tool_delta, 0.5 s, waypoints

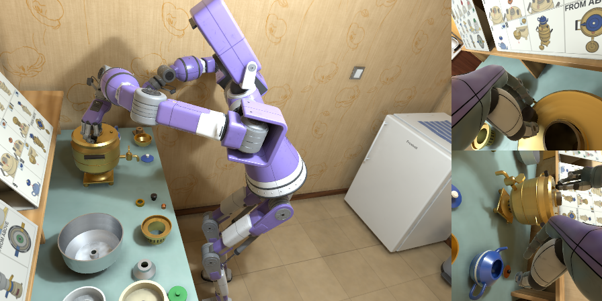R -320 707 1292, -64 76 13, -20 1 -98, 14, tips 15 26 124, 15 67 125, 6 44 75, -10 41 66. L -379 663 959, 0 100 0, 24 0 97, 30, tips 15 -24 124, 24 -69 125, 6 -70 126, -10 -40 66. Base. Camera 909, 9 56 83, 99 -16 0

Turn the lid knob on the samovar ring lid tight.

R501499500500500500499t501500500i500500500m500500499r500500500 L499501501500500500476t500497500i500509500m500506499r500500499 B500500500
